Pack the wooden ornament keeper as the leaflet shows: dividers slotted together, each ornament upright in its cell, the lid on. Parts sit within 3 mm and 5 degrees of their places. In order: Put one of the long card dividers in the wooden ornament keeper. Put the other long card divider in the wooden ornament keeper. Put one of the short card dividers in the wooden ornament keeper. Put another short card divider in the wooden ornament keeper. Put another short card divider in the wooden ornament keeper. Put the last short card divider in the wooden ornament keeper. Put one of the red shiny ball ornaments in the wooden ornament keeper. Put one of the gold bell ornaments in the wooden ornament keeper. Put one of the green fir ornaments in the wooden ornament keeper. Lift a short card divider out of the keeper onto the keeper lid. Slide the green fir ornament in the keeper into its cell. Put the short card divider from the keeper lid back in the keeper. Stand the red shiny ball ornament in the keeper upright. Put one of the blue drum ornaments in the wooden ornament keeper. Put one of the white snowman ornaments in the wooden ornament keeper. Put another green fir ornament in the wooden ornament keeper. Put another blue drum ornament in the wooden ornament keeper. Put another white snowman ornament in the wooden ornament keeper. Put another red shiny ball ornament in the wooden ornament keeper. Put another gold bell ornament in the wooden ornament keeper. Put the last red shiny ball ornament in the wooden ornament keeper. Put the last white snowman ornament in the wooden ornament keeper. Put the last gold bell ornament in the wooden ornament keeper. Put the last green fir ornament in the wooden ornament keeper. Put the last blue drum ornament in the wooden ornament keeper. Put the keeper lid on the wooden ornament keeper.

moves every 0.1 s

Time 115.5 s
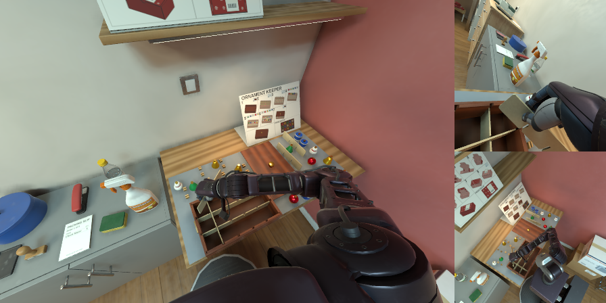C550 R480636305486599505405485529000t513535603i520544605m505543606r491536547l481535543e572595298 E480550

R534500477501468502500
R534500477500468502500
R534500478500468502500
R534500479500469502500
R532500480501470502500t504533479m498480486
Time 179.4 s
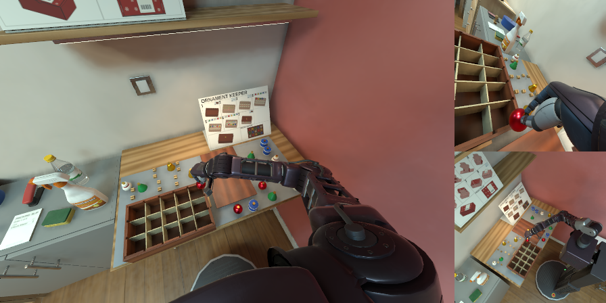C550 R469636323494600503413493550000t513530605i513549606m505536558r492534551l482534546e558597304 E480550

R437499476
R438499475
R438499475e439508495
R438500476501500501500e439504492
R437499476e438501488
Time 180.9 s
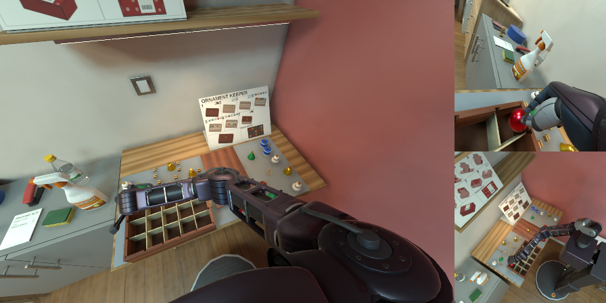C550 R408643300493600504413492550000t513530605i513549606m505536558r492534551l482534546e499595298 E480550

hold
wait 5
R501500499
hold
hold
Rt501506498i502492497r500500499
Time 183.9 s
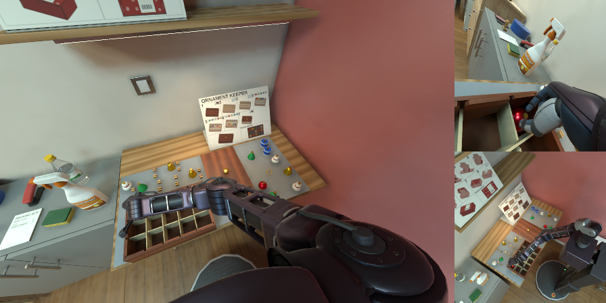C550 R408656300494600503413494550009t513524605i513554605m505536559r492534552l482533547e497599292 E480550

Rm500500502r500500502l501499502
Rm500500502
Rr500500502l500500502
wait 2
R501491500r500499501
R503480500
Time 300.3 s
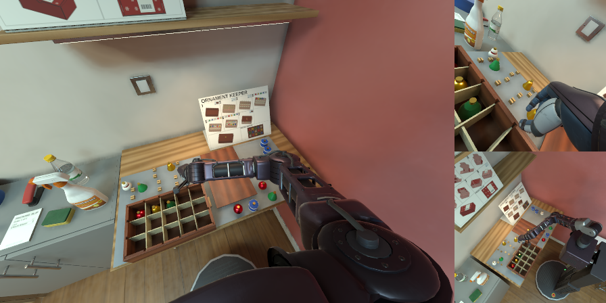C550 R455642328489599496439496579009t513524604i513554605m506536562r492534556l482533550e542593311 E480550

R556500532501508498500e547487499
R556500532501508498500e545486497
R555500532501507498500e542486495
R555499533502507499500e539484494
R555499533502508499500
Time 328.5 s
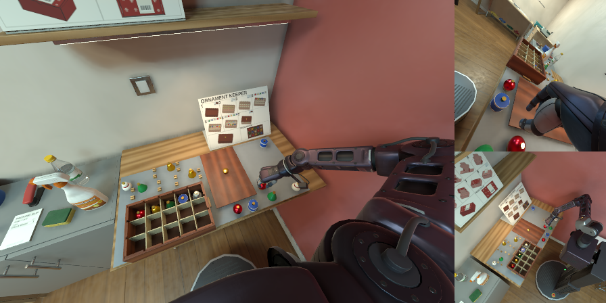C550 R541643323493600501400493495009t513524605i513555605m506537562r492534555l482532550e600558289 E480550

R540506500500487500500
R525512500500492499500
R512516500500496499500
R503514500
hold
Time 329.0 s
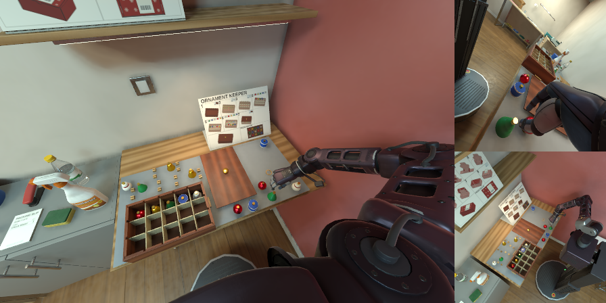C550 R553649323493600500402493482009t513524605i513555605m506537562r492534555l482532550e600560289 E480550

R500502499
hold
hold
hold
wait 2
R499500500
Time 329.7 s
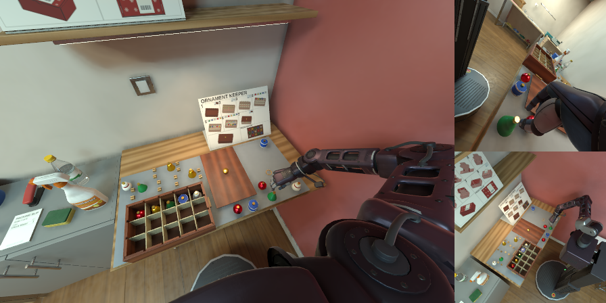C550 R553649322493600500402493482009t513524605i513555605m506537562r492534555l482532550e600560289 E480550

R498507500499500500500
R498514500
R498517500
R498515500
R498513499
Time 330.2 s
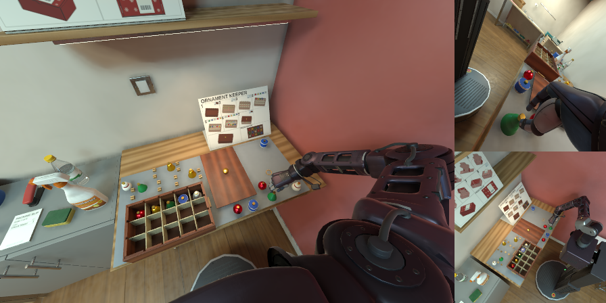C550 R553655323493600499402493482009t513524605i513555605m506537562r492534555l482532550e597564291 E480550

R499511499
R499507499
hold
hold
hold
Rt500505500i500495500
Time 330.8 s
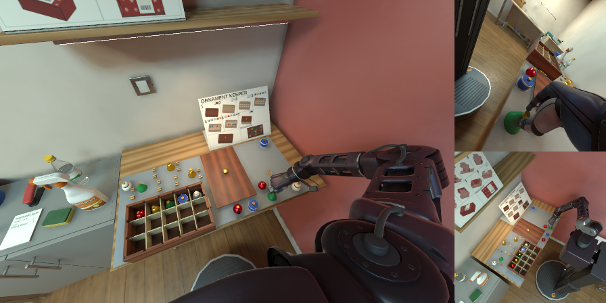C550 R553659323493600499402493482009t513525605i513555605m506537562r492534555l482532550e596566292 E480550

hold
R499499500t500505500i501495500
Rt500505500i501495500
Rt500503499i500496499
Rt500505498i500495498m500500498r500500498l500501499
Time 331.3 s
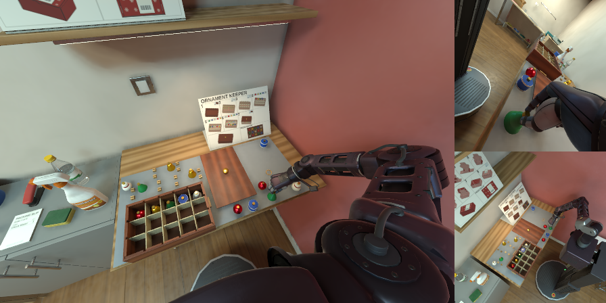C550 R553658323493600499402493482002t513529605i513550606m506537562r492534555l482532550e596565293 E480550

Rt501507498i501493498m500500497l501501498
Rt501508498r500500497
Rm500500497l500500498
hold
hold
R499491499
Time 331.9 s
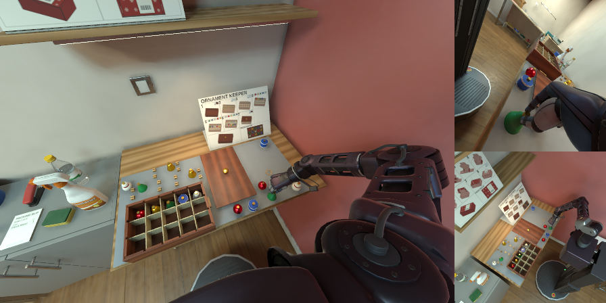C550 R553659323493600499402493482002t512529605i513550606m506537558r492534552l482533547e596565293 E480550

R499480499
R497466499r500501499
R493457498
R481456495499501500500
R468464491499503500500
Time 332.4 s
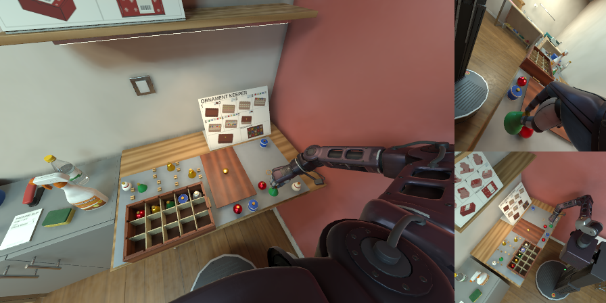C550 R550642322493600499402493482002t513529605i513550606m506537557r492535551l482533547e601558287 E480550

R453477488500507500500
R442489485500510500500
R437497483500511500500
R435499483500510500500e479506529
R437499483500509501500
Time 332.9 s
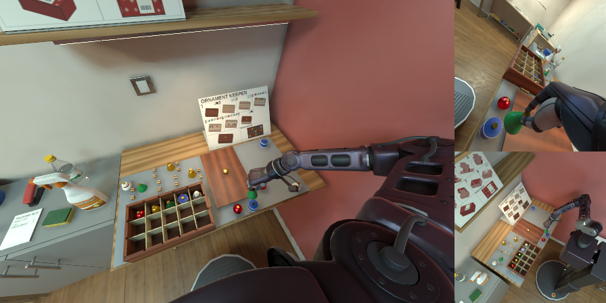C550 R522637315494600500400494497002t513530605i513550606m506537557r492535551l482533547e597558293 E480550

R440499483499508501500
R439499482499509501500
R436499482500510501500
R435499483501510501500
R435500483501510500500
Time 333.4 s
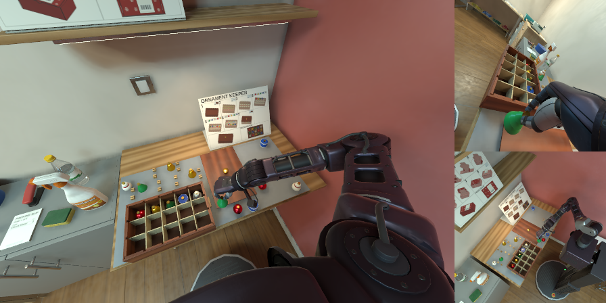C550 R491636306493600500401493511002t512530605i513550606m506537557r492535551l482533547e580571307 E480550

R434500483501510500500
R434500483500511500500
R435500483500511500500e435534508
R436501483501510500500e431528503
R435500482501510500500
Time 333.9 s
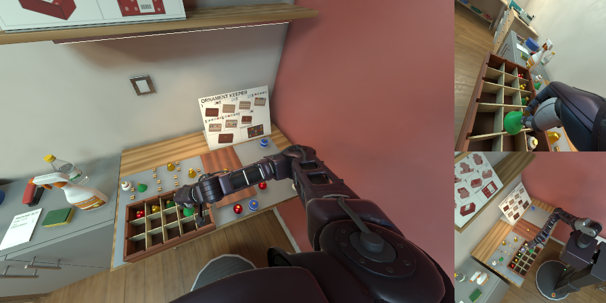C550 R459636298493600501404493528001t512530605i513550606m506537557r492535551l482533547e548589313 E480550

R435501482501510500500
R436500482500509500500t502506499l500501499
R436501482500509500500e431510481
R440501484501509499500e436504479
R447501486501509499500e445501477
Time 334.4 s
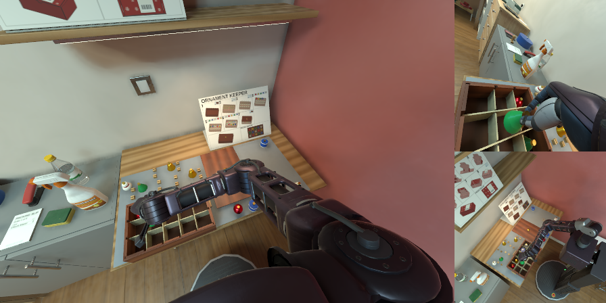C550 R427636289493600502410493543002t513529605i513549606m506537557r492535551l482534546e514596305 E480550

R459504489501507500500
R471509492500505500500
R484515495
R493518498
R498514499
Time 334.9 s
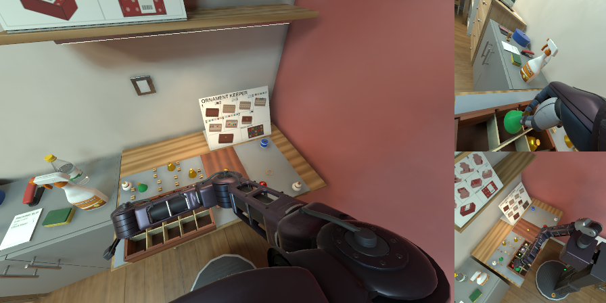C550 R414640286494600503413493549002t513529605i513549606m506537557r492535551l482534546e501598297 E480550

hold
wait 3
R500500500
hold
hold
R500507500500500499500
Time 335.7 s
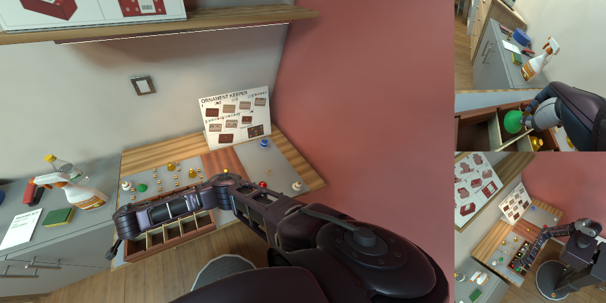C550 R414643286494600503413493549002t513529605i513549606m506537557r492535551l482534546e501599296 E480550

R500515501500500498500
R500523501
R500526500
R500523499
R500518499e499503496
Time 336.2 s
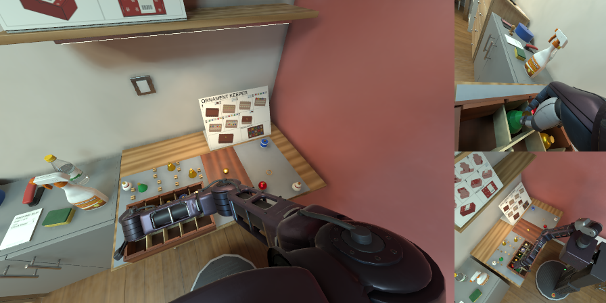C550 R414653286496600503413495549002t513529605i513549606m506537557r492535551l482534546e501602292 E480550

R500512500500500500500e499501499
R500507500t500507498
R500503500
hold
hold
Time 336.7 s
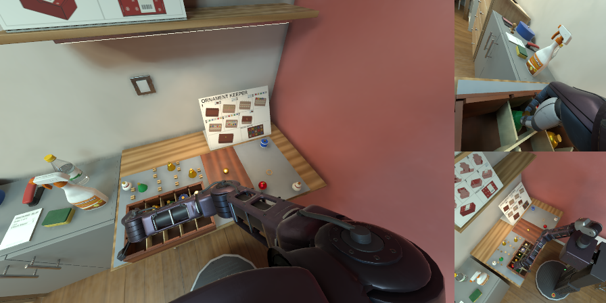C550 R414656286496600503413495549002t513529605i513549606m506537557r492535551l482534546e501602292 E480550

hold
hold
hold
R501500500
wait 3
Rt501505499i501495499
Rt500502500i500498500
Rt500499500i500501500
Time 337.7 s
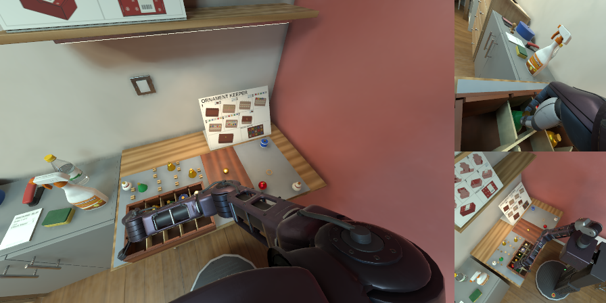C550 R414656287496600503413495549003t513529606i513550606m506537557r492535551l482534546e501602292 E480550

Rt500497500i499503500
Rt500495499i499505499
Rt500495499m500500502r500500502l500500501
Rt500497499i500502499
R500500499t500499500l500500501
Rt500501500m499500502r500500502l500500501
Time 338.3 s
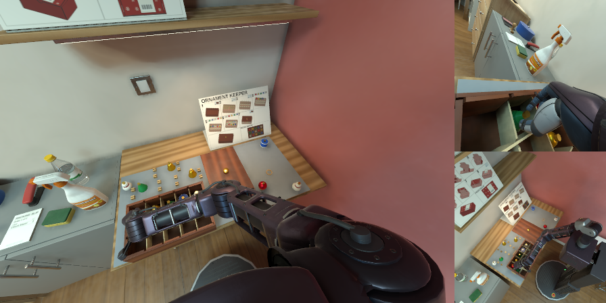C550 R414656287496600503413495550010t513523604i513554605m506537559r492535553l482534547e501602292 E480550

Rl500500501
Rm500500502l500500501
Rr500499501l501499503
Rm500500501r500499501
Rm500500501
R500495500
R501486500
R507476501
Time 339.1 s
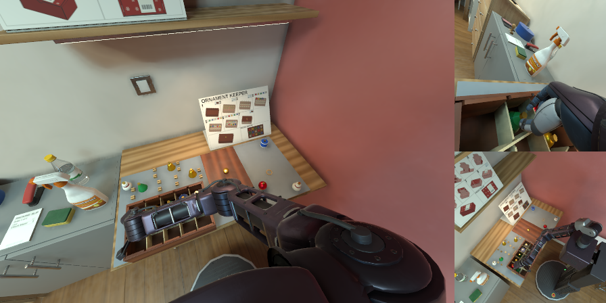C550 R414653287496600503413495549009t513524605i513555605m505537562r492534555l482533550e501602293 E480550

R517468503
R532470506500501500500
R547481509500502500500e541498523
R558492511500503500500e552500521
R564498513500503499500e559500518
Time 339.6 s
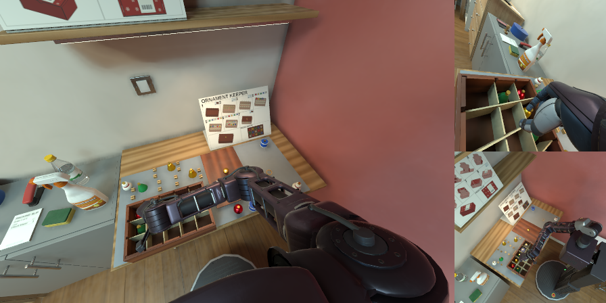C550 R435643291495600503415494552009t513525605i513555605m505537562r492534555l482533550e517600303 E480550

R566500513500503499500e564499513
R566501513500503500500e566496509
R566501512500503500500e567492504
R566501512500503499500e569487500
R566501512500503499500e570482495
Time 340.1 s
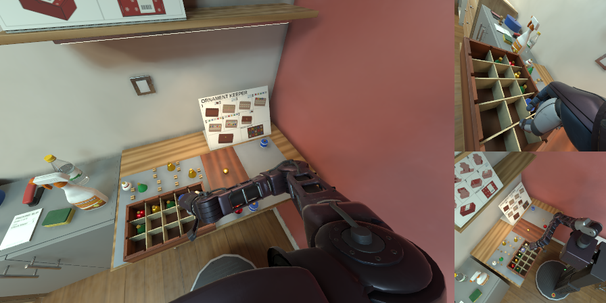C550 R468643298495600504418494556009t513525605i513555605m505537562r492534555l482533550e550597306 E480550

R566501512500503500500e569477490
R565501512500503500500
R564501513500503500500
R564500513500503500500
R564500513500503500500
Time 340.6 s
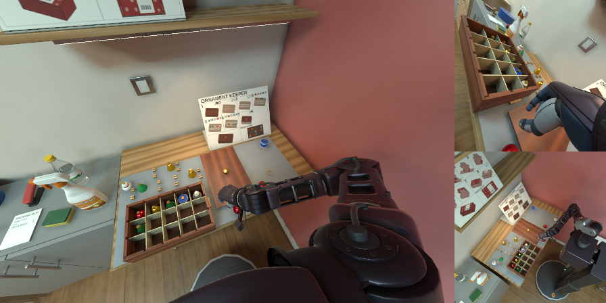C550 R498643304495600504420493560009t513525605i513555605m505537562r492534555l482533550e583583298 E480550

R563500512
R561500512500503499500
R551503510
R538510508500502500500
R525516506
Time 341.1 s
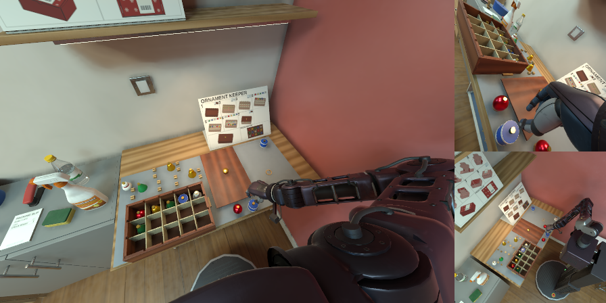C550 R526645310495600504423493563009t513525605i513555605m505537562r492534555l482533550e601566285 E480550

R512519503
R504515501
R500508500
hold
hold
hold
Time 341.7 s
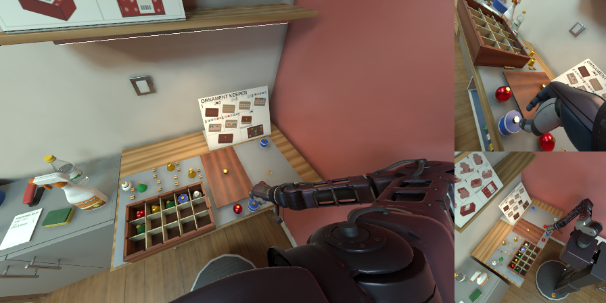C550 R529650310495600504423493563009t513525605i513555605m505537562r492534555l482533550e601567284 E480550

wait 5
R498499500
hold
R498500500
hold
hold
hold
R499507500
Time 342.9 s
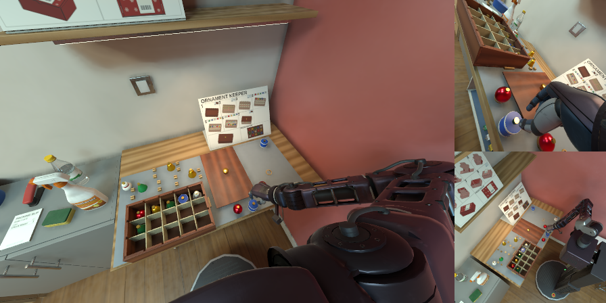C550 R528650310495600504423493563009t513525605i513555605m505537562r492534555l482533550e601567284 E480550

R499515500
R499518500500501500500
R499516500e495509504
R499513500
R499511500
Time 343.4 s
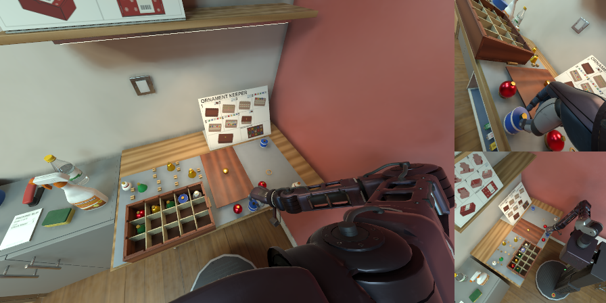C550 R528657310495600504424493564009t513525605i513555605m505537562r492534555l482533550e599572285 E480550

hold
hold
R499501500t500499500
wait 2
Rt500504500i500496500
hold
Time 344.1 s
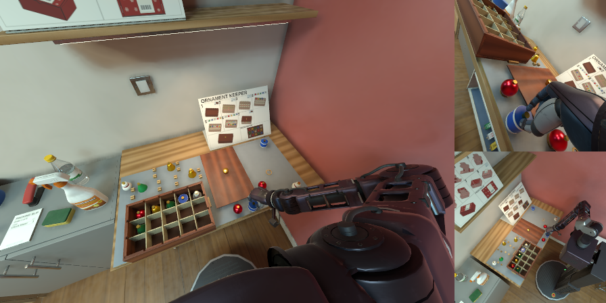C550 R528659310495600504424493564008t512525604i513554605m505537562r492534555l482533550e598573286 E480550

Rt500504500i500496500
Rt500505500i500496500
Ri500501500
Rt500505500
Rt501503499i501495499
Rt501504498i501493498m500500498r500500498l500500498
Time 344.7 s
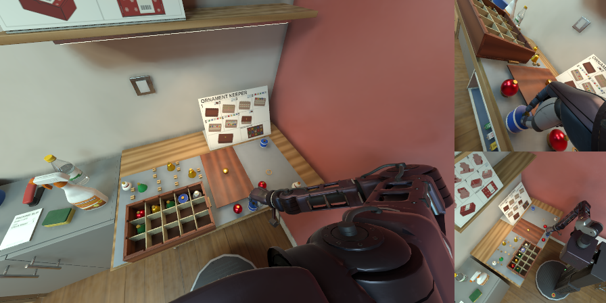C550 R528659310495600504424493564002t512530605i513552605m505537562r492534555l482533550e598573286 E480550

Rm500500497
Ri500495499r500500497l500500498
Rm500500497l500500498
Rr500501498
hold
R499499500
R499492500
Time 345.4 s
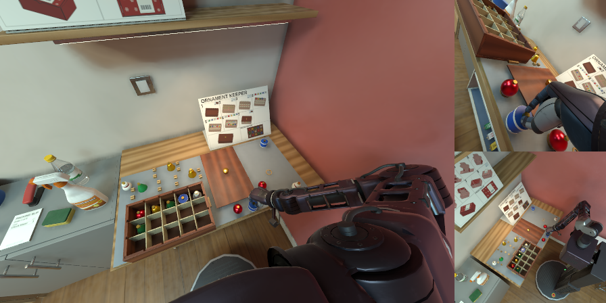C550 R528659310495600504424493564002t513529604i513550606m506537558r492534551l482533547e598573286 E480550

R499482500
R497467499
R493457499
R481457497
R468465494500499500500
